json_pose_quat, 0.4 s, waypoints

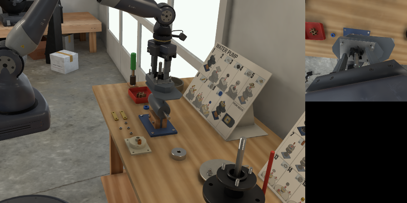R 567 -170 226, -1 0 -100, 19 -98 0, 57. Base. Camera -101 -1210 700, 47 77 -43, 86 -51 4
{"arm": {"position": [0.567, -0.170, 0.226], "rotation": [0.000, -0.995, -0.095, 0.006], "gripper": 0.057}, "base": [0.000, 0.000, 0.000]}

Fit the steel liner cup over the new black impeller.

{"arm": {"position": [0.565, -0.170, 0.241], "rotation": [0.000, -0.995, -0.095, 0.005]}}
